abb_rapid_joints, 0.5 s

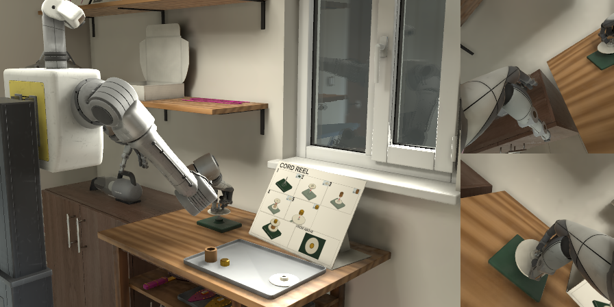R joints 37 15 -50 81 10 -65 53, 693 -19 65, 0 6 -100, 99 14 1, 10, tips 17 32 122, 18 69 123, 7 47 73, -11 45 65. L joints 91 75 -112 127 -141 55 -79, 517 294 217, 0 0 -100, -99 -12 0, 104, tips 9 10 133, 25 -112 135, 6 -113 135, -11 -113 131. Torso joints 881. Base. Camera -703 -1446 673, 70 69 -19, 70 -72 -1
T_ROB_R: MoveAbsJ [36.8,14.9,-50.2,80.9,10.4,-64.6,53.2], vmax, fine, tool0;
T_ROB_R: g_MoveTo 10.3;
T_ROB_R: Set_thumb [16.6,31.6,122.1];
T_ROB_R: Set_index [18.0,69.3,123.3];
T_ROB_R: Set_middle [6.8,47.0,72.8];
T_ROB_R: Set_ring [-10.8,44.6,64.6];
T_ROB_L: MoveAbsJ [91.0,75.2,-111.9,126.6,-141.1,55.2,-79.5], vmax, fine, tool0;
T_ROB_L: g_MoveTo 103.7;
T_ROB_L: Set_thumb [8.8,10.0,133.1];
T_ROB_L: Set_index [24.9,-112.4,134.9];
T_ROB_L: Set_middle [6.5,-112.7,135.3];
T_ROB_L: Set_ring [-11.4,-113.2,131.3];
Set_torso [881.1];
Set_base [0.0,0.0,0.0];

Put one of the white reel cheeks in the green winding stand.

T_ROB_R: MoveAbsJ [36.4,14.3,-50.6,78.8,9.7,-62.6,53.3], vmax, fine, tool0;
T_ROB_R: g_MoveTo 0.0;
T_ROB_R: Set_thumb [16.6,35.2,121.2];
T_ROB_R: Set_index [18.9,66.5,122.8];
T_ROB_R: Set_middle [6.8,47.0,72.9];
T_ROB_R: Set_ring [-10.8,45.1,64.0];
T_ROB_L: Set_thumb [8.8,9.9,133.1];
T_ROB_L: Set_index [24.9,-112.5,134.8];
T_ROB_L: Set_middle [6.5,-112.5,135.3];
T_ROB_L: Set_ring [-11.4,-113.3,131.3];
